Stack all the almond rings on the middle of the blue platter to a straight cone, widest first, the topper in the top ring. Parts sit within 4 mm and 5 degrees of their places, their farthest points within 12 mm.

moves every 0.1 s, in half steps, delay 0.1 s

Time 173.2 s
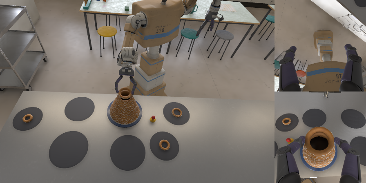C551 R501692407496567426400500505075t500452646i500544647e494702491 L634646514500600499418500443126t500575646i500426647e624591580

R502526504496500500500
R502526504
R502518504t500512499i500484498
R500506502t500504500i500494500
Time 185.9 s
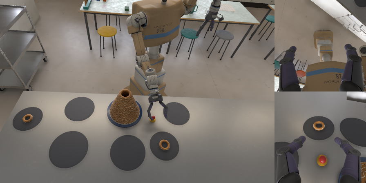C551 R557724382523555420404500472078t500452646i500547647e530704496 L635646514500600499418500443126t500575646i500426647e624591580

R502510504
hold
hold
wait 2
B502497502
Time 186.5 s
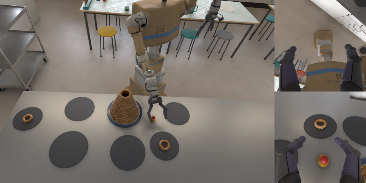C551 R557726382524554420404500471078t500452646i500547647e530704496 L635646514500600499418500443126t500575646i500426647e624591580

B508487507
B516474513
B523462519
B528455523
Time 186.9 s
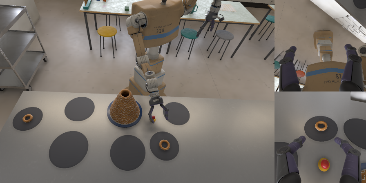C551 R560725375526554420405500469078t500452646i500547647e529704484 L634646510500600498420499440126t500575646i500426647e620592571

B530452524
B528454523
B523462519
B517473514
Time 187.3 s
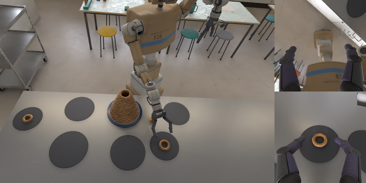C551 R564726353532555422407500462078t500452646i500547647e527704462 L629646491501600499424500435126t500575646i500426647e612591555

B508487507
hold
hold
hold
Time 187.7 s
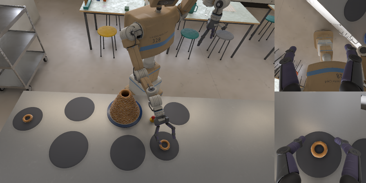C551 R567725348533554423408500461078t500452646i500547647e527705459 L629645489500600499425500434126t500575646i500426647e611590553

hold
hold
hold
hold
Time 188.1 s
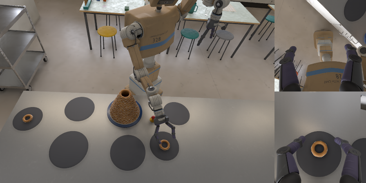C551 R567726348533555423408500461078t500452646i500547647e527704458 L629646488501600499425500434126t500575646i500426647e611591552

hold
hold
hold
R500516502
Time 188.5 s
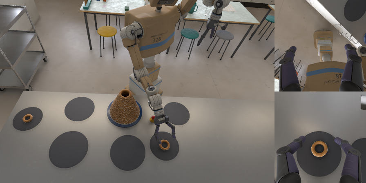C551 R567726348533554423408500461078t500452646i500547647e527704458 L629646488500600499425500434126t500575646i500426647e611591552

R500534504
R500544506
R500546506
R500546504
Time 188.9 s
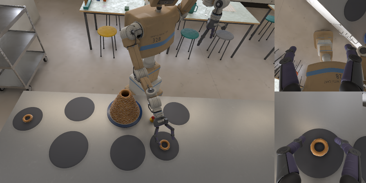C551 R567734348533555423408500461078t500452646i500547647e527705459 L629646488500600499425500434126t500575646i500426647e611591552

R500540504
R500532504
R498526504t500507500i500494500
R498514502t500513500i500488500
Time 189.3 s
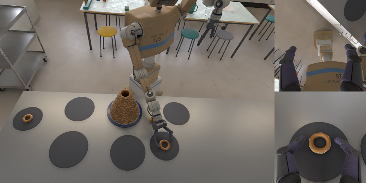C551 R567743348533554423408500461078t500452646i500547647e526705459 L629646488500600499425500434126t500575646i500426647e611591552

R500504502i500488500
Rt500501500i500498500
Rt500504499i500492499
Rt500510498i500484497
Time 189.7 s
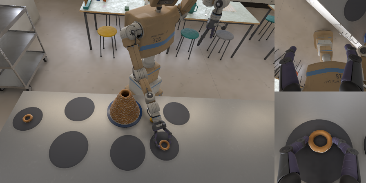C551 R567744348533554423408500461060t500462646i500538647e526705458 L629646488500600499425500434126t500575646i500426647e611591552

Rt500514497i500479496
Rt500513498
Rt500515497i500480496
R500492504t500515498i500480496
R500476504
R500456506500498500500
